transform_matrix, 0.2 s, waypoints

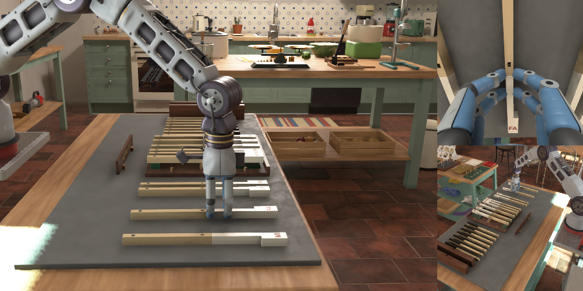R 901 -277 852, 0 0 -100, -1 100 0, 7, tips 18 -12 146, 18 11 146, -18 11 146, -18 -12 146. Base. Camera 866 -1159 1286, 4 95 -31, 100 -4 1
matrix: -1.000 -0.007 -0.001 0.901 -0.007 1.000 0.004 -0.277 0.001 0.004 -1.000 0.852; gripper: 0.007; thumb: 0.018 -0.012 0.146; index: 0.018 0.011 0.146; middle: -0.018 0.011 0.146; ring: -0.018 -0.012 0.146
base: 0.000 0.000 0.000

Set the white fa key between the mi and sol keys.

matrix: -1.000 -0.007 -0.001 0.901 -0.007 1.000 0.004 -0.277 0.001 0.004 -1.000 0.859; gripper: 0.000; thumb: 0.018 0.003 0.139; index: 0.018 -0.011 0.135; middle: -0.018 -0.011 0.135; ring: -0.018 0.009 0.135
